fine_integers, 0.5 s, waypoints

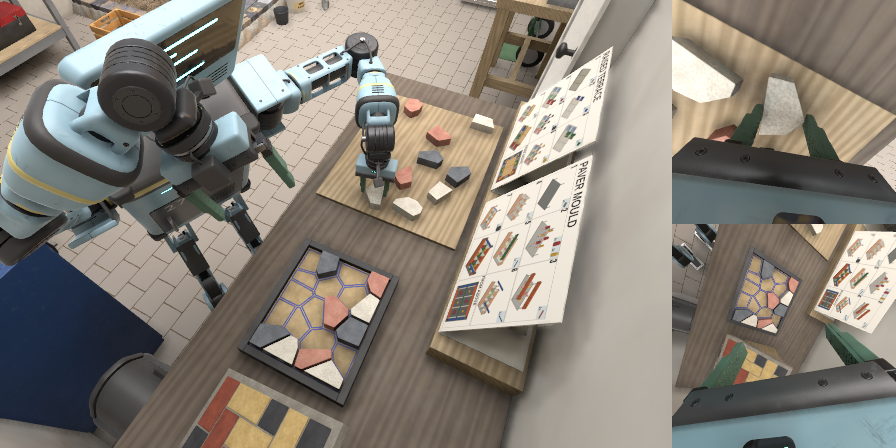R 471 12 495, 19 31 -93, 39 85 36, 110. L 324 428 46, 0 0 -100, -81 -59 0, 56. Base. Camera 819 -101 927, -44 34 -83, 62 78 -1
47096,1180,49543,6438,28991,5306,11000,32441,42786,4573,-27989,14175,-1,5641,0,0,0

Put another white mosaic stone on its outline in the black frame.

47042,1191,49507,6316,29025,5213,11000,32753,42221,7961,-27987,14179,-43,4646,-1,0,0
